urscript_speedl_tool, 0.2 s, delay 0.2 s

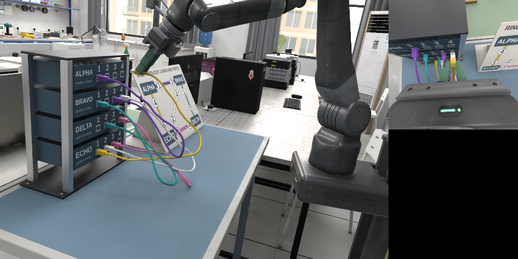R -129 111 873, -54 82 21, 35 -1 94, 13. Camera 414, 3 29 96, 99 -11 0

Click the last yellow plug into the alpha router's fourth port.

speedl(in_tool([0.002, 0.002, 0.017, 0.00, 0.00, 0.00]), a=5)
rq_move(254)
